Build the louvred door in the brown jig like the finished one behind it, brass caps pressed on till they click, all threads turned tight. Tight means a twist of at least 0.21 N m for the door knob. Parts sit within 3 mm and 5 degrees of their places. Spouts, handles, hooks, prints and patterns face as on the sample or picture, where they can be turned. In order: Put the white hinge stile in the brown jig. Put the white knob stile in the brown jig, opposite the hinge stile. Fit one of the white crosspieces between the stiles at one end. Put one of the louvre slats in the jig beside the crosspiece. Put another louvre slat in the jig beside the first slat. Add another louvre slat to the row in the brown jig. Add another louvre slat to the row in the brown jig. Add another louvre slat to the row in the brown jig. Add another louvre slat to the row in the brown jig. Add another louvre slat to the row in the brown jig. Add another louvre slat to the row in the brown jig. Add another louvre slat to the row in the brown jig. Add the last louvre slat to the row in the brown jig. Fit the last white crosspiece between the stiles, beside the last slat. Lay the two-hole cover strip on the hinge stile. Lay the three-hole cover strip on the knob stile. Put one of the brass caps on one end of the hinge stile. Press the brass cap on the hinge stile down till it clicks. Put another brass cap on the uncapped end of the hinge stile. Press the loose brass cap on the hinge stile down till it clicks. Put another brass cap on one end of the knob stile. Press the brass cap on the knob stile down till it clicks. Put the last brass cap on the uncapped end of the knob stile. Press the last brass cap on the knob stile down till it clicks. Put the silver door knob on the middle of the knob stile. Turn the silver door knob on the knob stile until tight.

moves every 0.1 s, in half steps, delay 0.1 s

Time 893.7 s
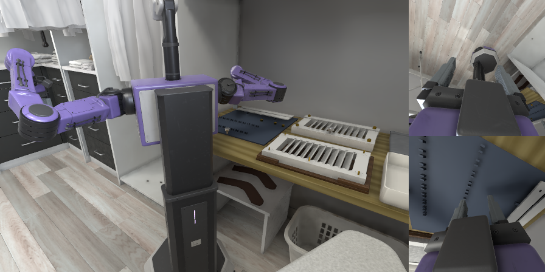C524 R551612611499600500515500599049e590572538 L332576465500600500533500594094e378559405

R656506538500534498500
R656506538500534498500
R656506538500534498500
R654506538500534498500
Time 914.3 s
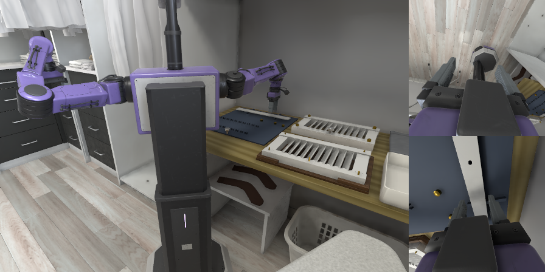C524 R613623619500600499564501577053e587545542 L334567496500600500555500584094e364549427

hold
hold
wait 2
R498514500
R498526500
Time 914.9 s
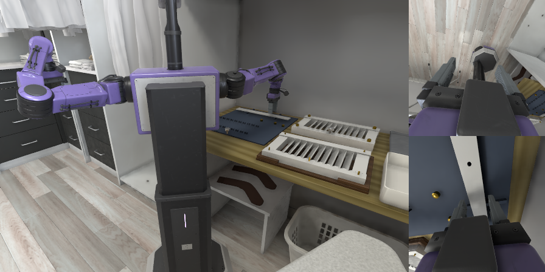C524 R613624619500600500564500577053e587545543 L334567496500600500555500584094e364549427

R496536500
R498536500
R498528500
R500514500502500500500
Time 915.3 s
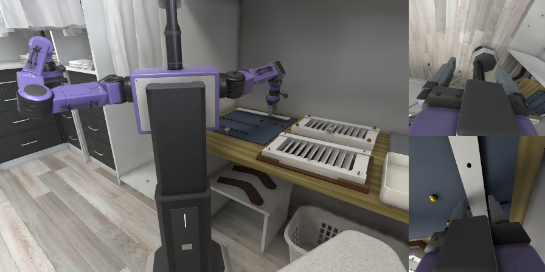C524 R612630619500600499564500577053e586547544 L334567496500600500555500584094e364549427

hold
hold
hold
hold
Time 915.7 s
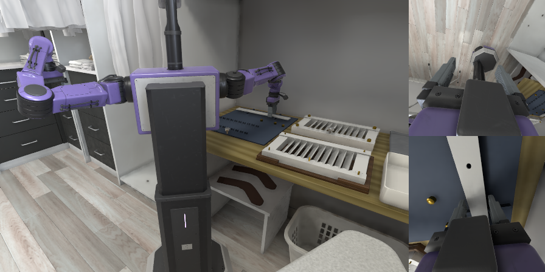C524 R613631619500600500564500577053e587548544 L334567496500600500555500584094e364549427

hold
R500500500500500500460
R500500500500500500460
R500500500500500500460
R500500500500500500490
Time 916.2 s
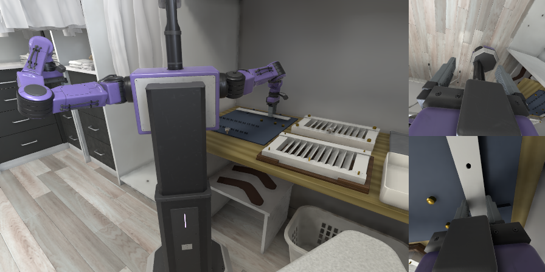C524 R613631619500600500564500577041e587548544 L334567496500600500555500584094e364549427

R500488500500500500490
R500466500500500500490e507490491
R500438500e512482481
R500410500
R500400498
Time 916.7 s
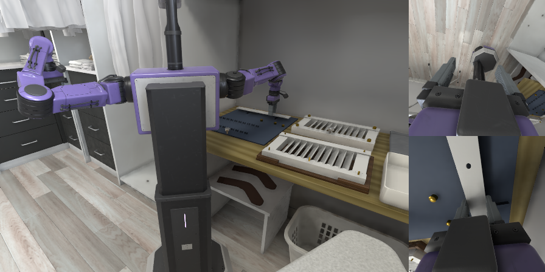C524 R613627619500600500564500577041e587546543 L334567496500600500555500584094e364549427

R500410498
R500436498
R500464500
hold
